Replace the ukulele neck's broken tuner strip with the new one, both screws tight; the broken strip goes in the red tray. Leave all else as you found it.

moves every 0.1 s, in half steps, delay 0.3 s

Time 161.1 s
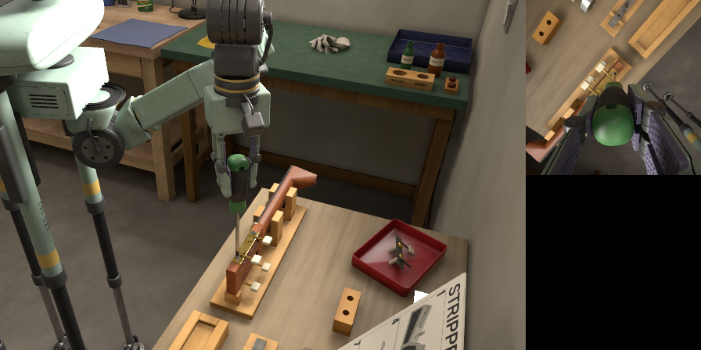C535 R493604398500600496403500477031e491588478

R500504498502620496500e500502498
R500504498500620496500e500502500
R498504500500618496500e502502500
R498504500501618494500e502502500
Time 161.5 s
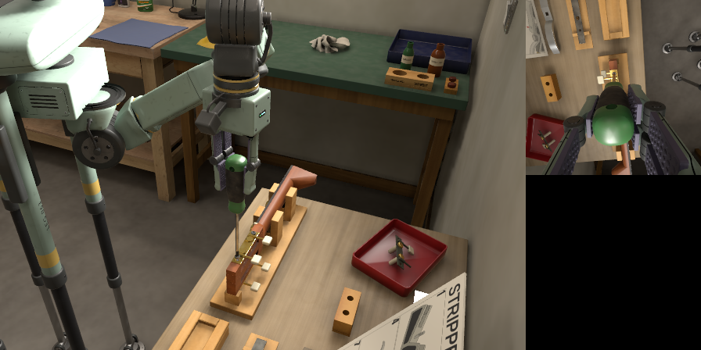C535 R493604397500600496419503558031e491588478

R498504500501618494500e502502500
R500504500502618496500e500502500
R500504500502620496500e500500500
R500504500500620496500e500500502
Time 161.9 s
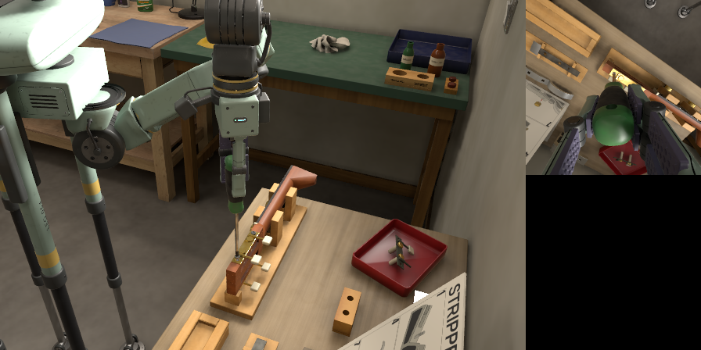C535 R492604397501600496491504600031e491588478

R500504500500616496500e500500502
R500504500500612496500e500502502
R500504500500570496500
R500504500500526498500
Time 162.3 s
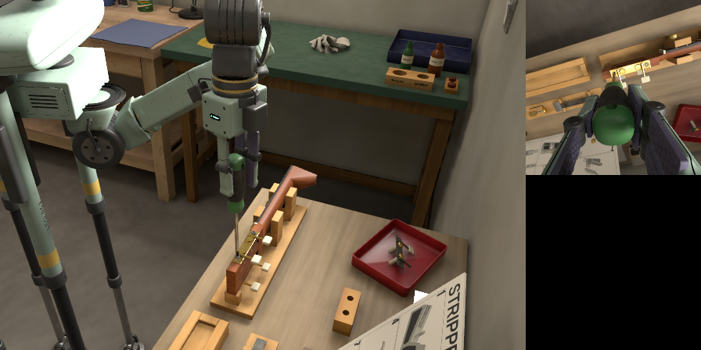C535 R492604397500600496569503572031e491588478

hold
hold
R500496498e496490502
R500488498500494500500e490480503
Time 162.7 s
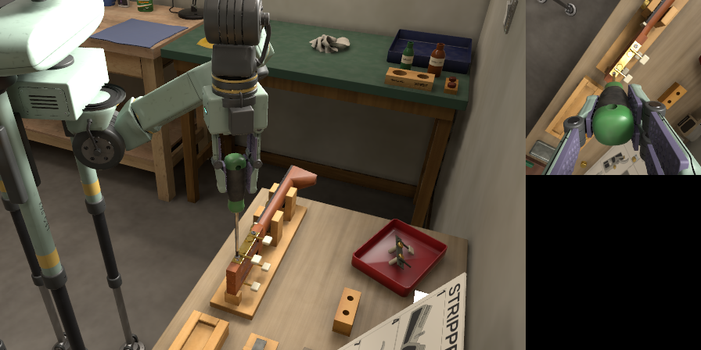C535 R492604397500600496596501528031e491589478

R500488500500452500500e481470508
R500494500500408502500e475464516
R502498500500386504500
R502498500498382504500e487482509
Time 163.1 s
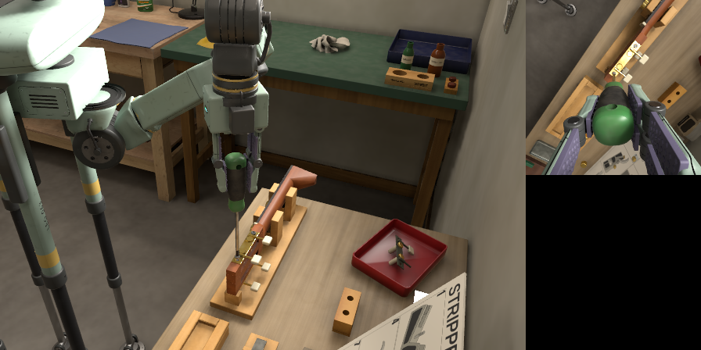C535 R492603397500600496596501529031e490587478

R502500500498384504500e500498502
R502500498500382504500e502502498
R502500500499384506500e500500498
R500500500500382504500e500502500
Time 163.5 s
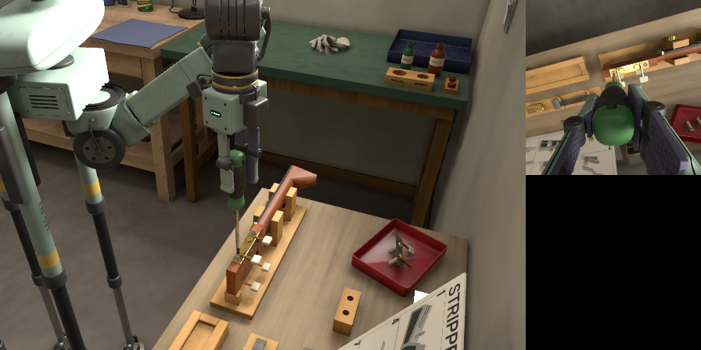C535 R492603397501600496550503586031e486581481

R502500502500380504500e500500500
R500498500500382504500e500500500
R500500500500382504500e500500502
R500500502500380504500e500500502
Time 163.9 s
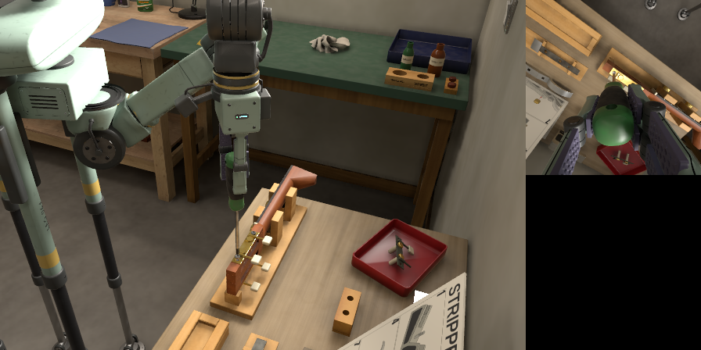C535 R493603397501600497467503594031e486581480

R502500502500382504500e502502502
R500498502500382504500e502502502
R500500500500380504500e500500502
R500500502500380504500e500500502
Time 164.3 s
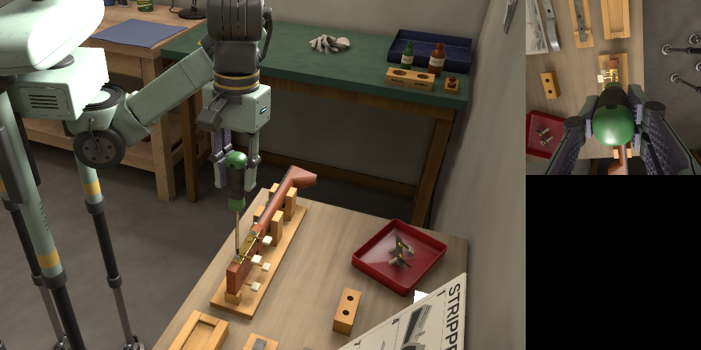C535 R493603397500600497407502536031e486581480

R500500502500380504500e500500502
R498498502500384504500e500500502
R498500500500382504500e500500500
R498500500500380504500e500500500
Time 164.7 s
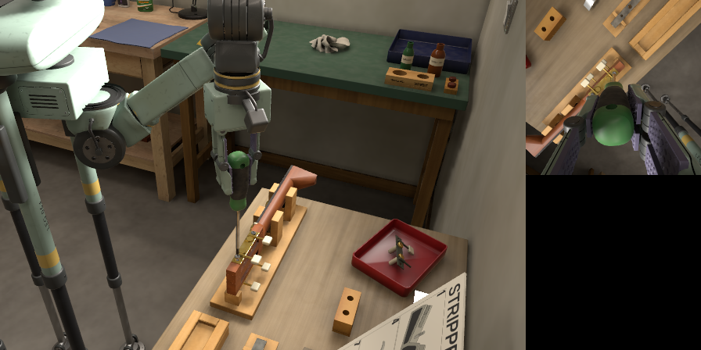C535 R493603398500600497412499452031e486581481

R500500500500382504500e500500500
R498500500500390504500e500502500
R498508500500430502500
R500514500500482500500
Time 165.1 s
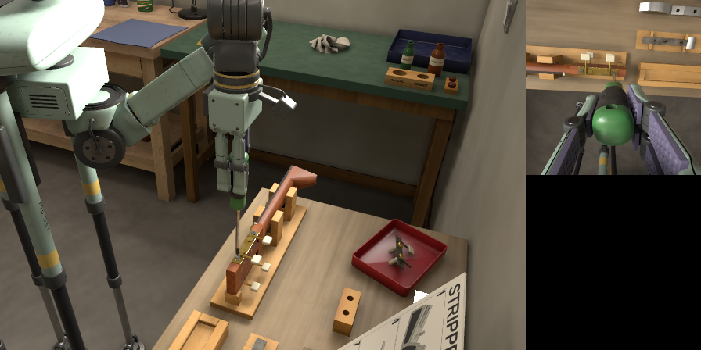C535 R493603398500600497479497402031e486581481

R502512500500544498500
R502506500500590498500e527540484
R502504500500612496500
R502504500500618496500e519528486
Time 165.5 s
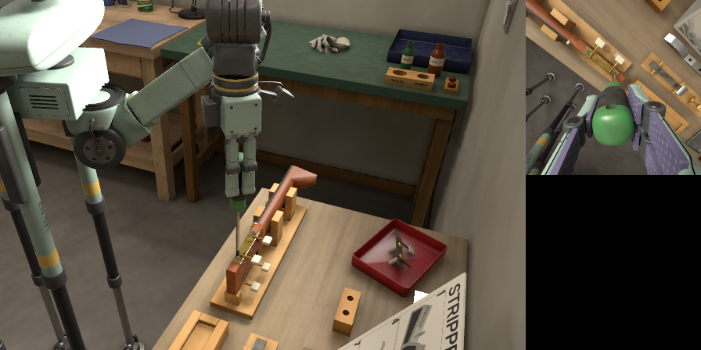C535 R492604398500600497530497405031e486581482

R502504500500620496500e508512495
R502504498502620496500e502504498
R502504498502622496500e500502498
R500504498502622496500e500502498
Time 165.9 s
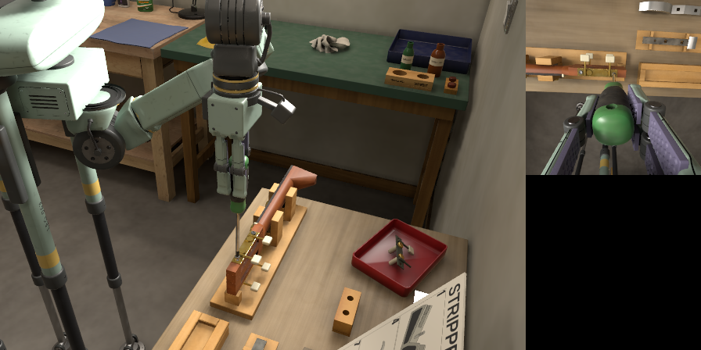C535 R493604398501600496458497409031e491588479

R500504500500620496500e500502500
R500504500502620496500e500502500
R500504498502620496500e500502498
R500504498503620494500e500500500
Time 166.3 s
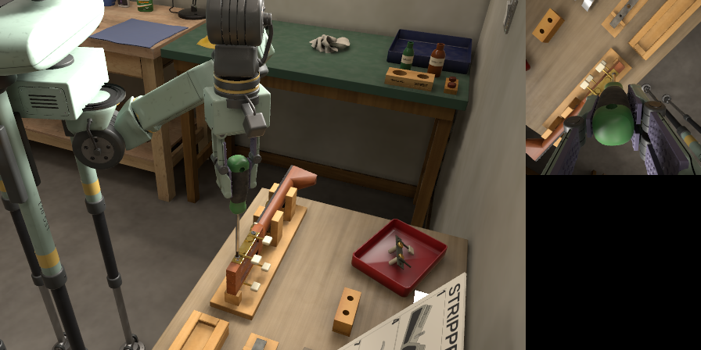C535 R493604397500600496403499474031e491588478

R500504500502620496500e502502500
R500504500502622496500e502502500
R500504500502620496500e500502500
R500504500501622494500e500502500
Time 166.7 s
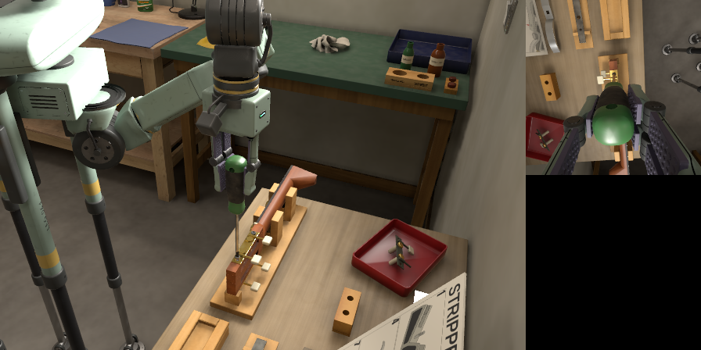C535 R493604397501600496417503556031e491588478

R500504500501618494500e500502500
R500504500501618494500e500500500
R500504500503622494500e500500500
R500504500501622494500e502500500
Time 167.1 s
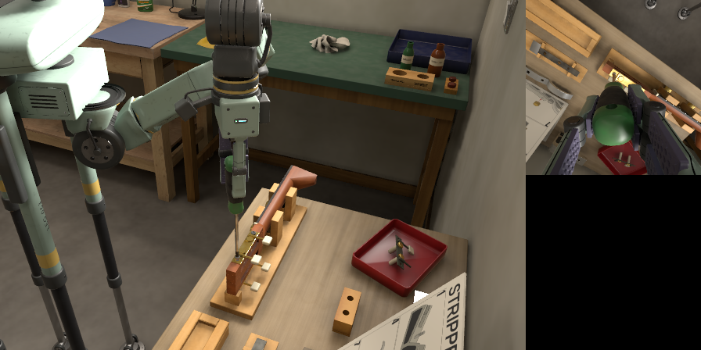C535 R492605397500600496490504599031e491589478

R500504500500620496500e502502502
R500504500500614496500e500500502
R500504500500572496500
R500504500500530498500
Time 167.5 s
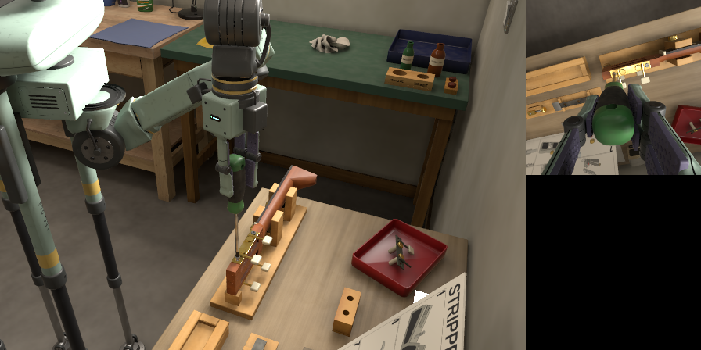C535 R492605397500600496568503573031e491589478

hold
R502504498
R502502498
R502496498e494490501
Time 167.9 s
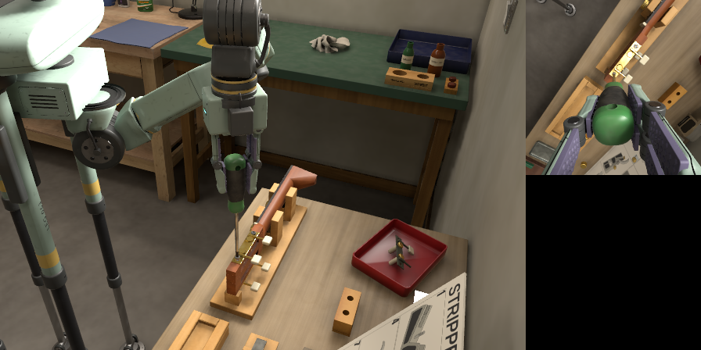C535 R492605397500600496596501527031e491589478

R500488500500492500500e490482503
R500486500498452500500e483470511
R500494500498410502500e476462518
R502500500500388504500
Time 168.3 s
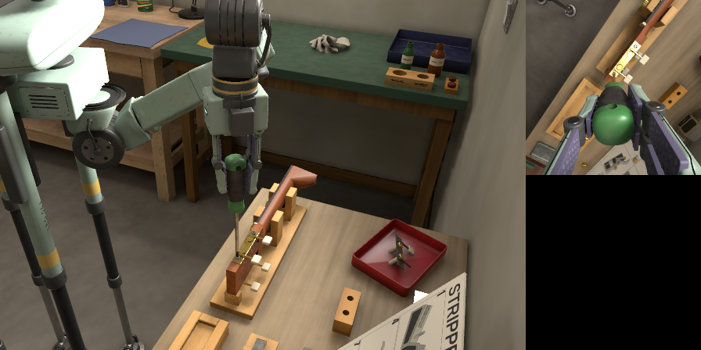C535 R492605397500600497596501527031e491589478

R502500500500382504500e485480507
R500498498500380504500e496496500
R500500498498382504500e502502498
R502500500500384504500e500500500
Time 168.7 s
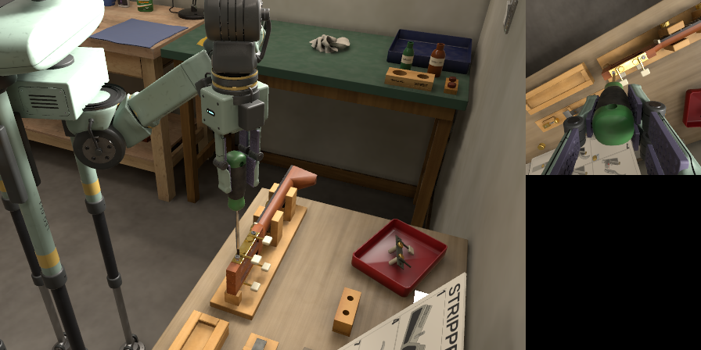C535 R492603397501600496569502573031e486582481

R502500502500384504500e500500500
R502498500500382504500e500500500
R502498500498384504500e500500502
R500500502498384504500e500500502
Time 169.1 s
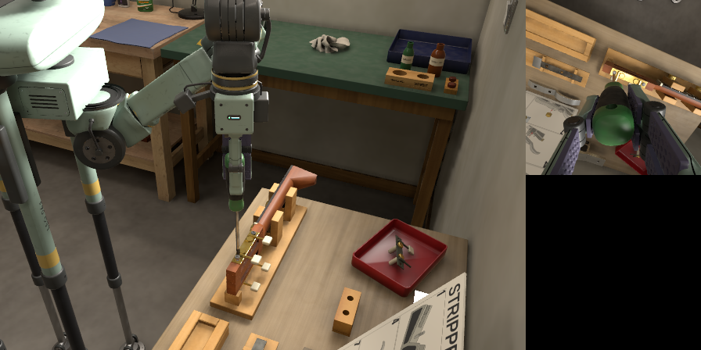C535 R493603397501600497489504599031e486581480

R500500502500384504500e500502502
R500500502500380504500e500500500
R500500500500380504500e500500500
R500500502500382504500e500500502
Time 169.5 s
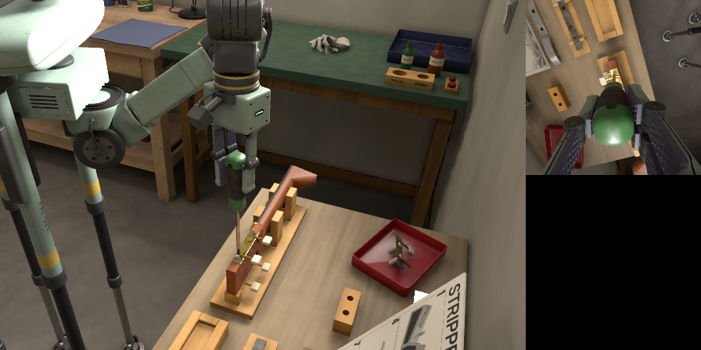C535 R493603397501600496418503557031e486581481

R500500502500384504500e500500502
R500500502500384504500e502502500
R498498500500380504500e500500500
R498498500498380504500e500500502
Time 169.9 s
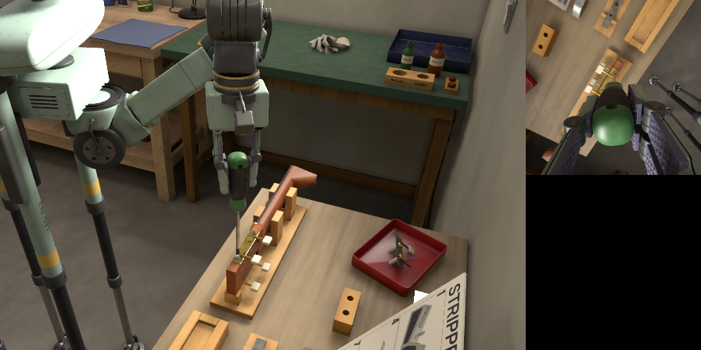C535 R493603398501600497404500473031e486581481

R498500500500382504500e500500502
R500500500500382504500e500500502
R500502500500390504500e500500500
R498508500500428502500
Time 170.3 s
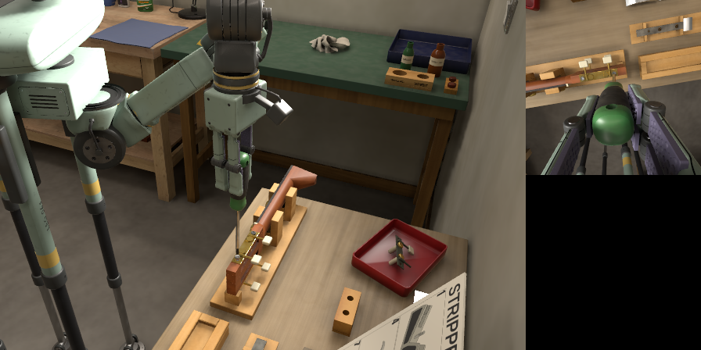C535 R493603398501600497457497410031e486581481

R498514500500482502500
R500510500500544500500e518526496
R502506500500592498500e529542484
R502504500500614496500
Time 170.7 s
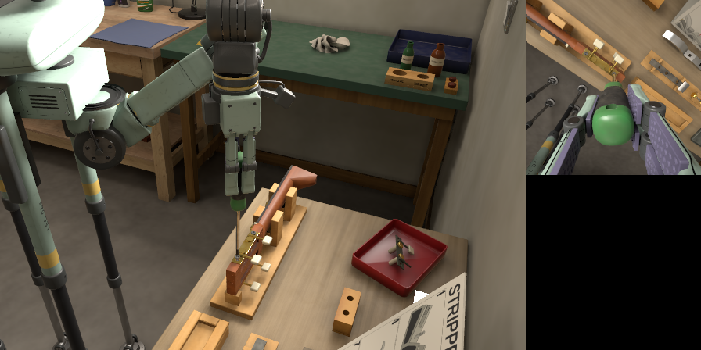C535 R493604398500600497528497404031e486581481

R502504500500618496500e517530487
R502504500500620496500e508514495
R502504500502620496500e502504498
R502504498502620496500e500502498
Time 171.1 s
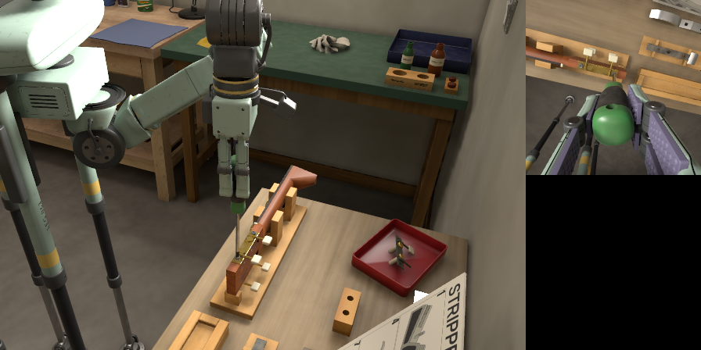C535 R493605398501600497476497403031e490587479

R502504498502620496500e500502498
R500504498502618496500e502504498
R500504500500620496500e502502500
R500504500500622496500e500500500
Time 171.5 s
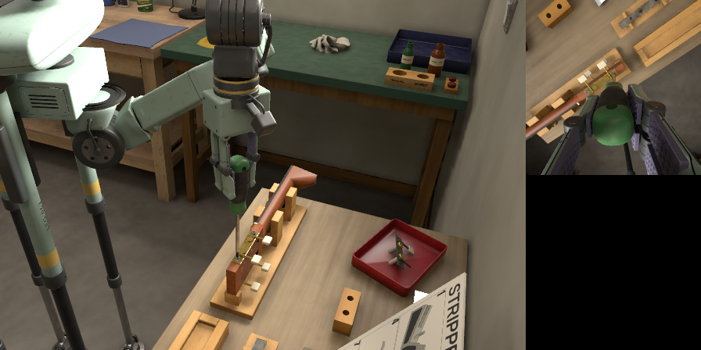C535 R493605398501600496411499455031e491589478

R500504498502620496500e500500500
R500504498503622494500e500500498
R500504500503620494500e500502498
R500504500500620496500e500502500
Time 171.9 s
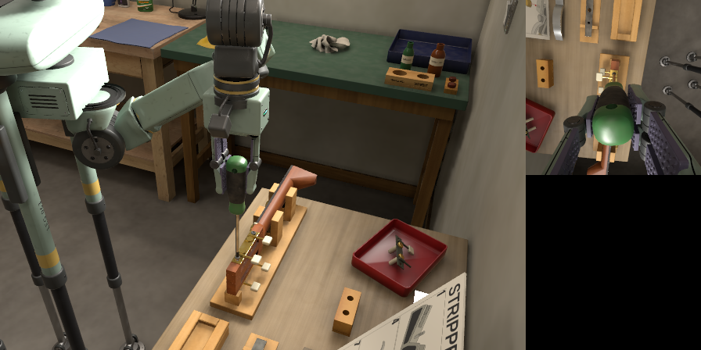C535 R493605397500600496407502537031e491589478

R500504500500620496500e500500502
R500504500500620496500e502500500
R500504500501620494500e502502500
R500504500501620494500e500502500
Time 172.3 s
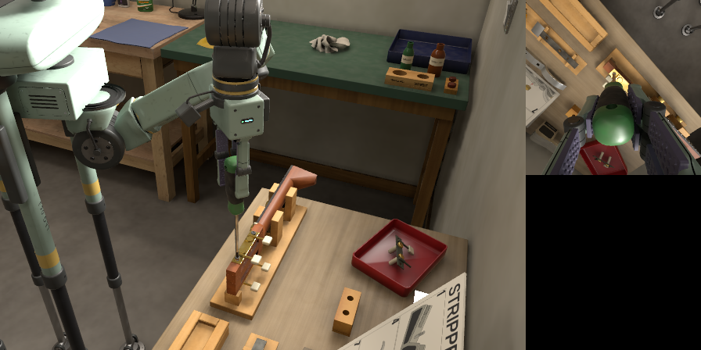C535 R493605397500600496469504595031e491589478

R500504500501618494500e500502500
R500504500501622494500e500500500
R500504500500610496500e502500502
R500504500500572496500
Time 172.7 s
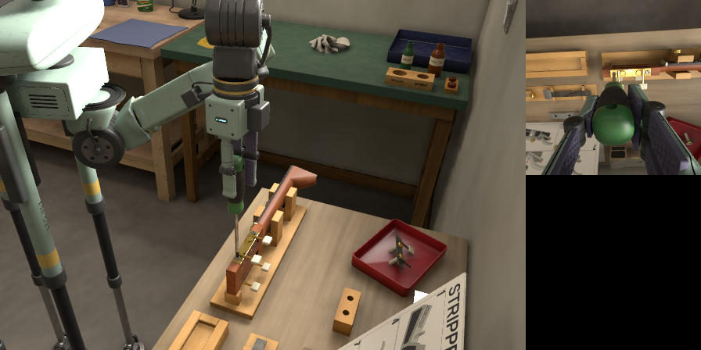C535 R492605397500600496552503586031e491589478

R500504500500530498500
hold
hold
R502496498e494490501
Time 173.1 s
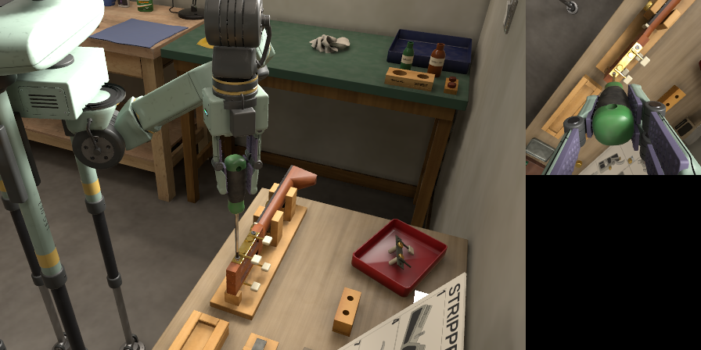C535 R492605397500600496596501529031e491589478

R502488498500492500500e488480503
R500488500500452502500e481470508
R498492500500410502500
R502498500500388502500
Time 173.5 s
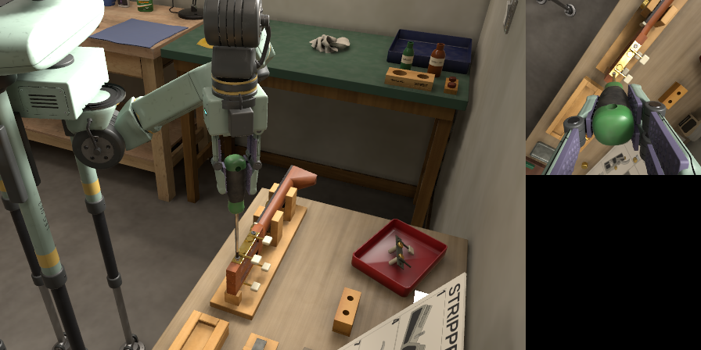C535 R492605397500600496596501527031e491589478

R502500500500384504500e485478511
R502500500498384504500e496494504
R502500498498384504500e500502500
R502498500500380504500e500502500
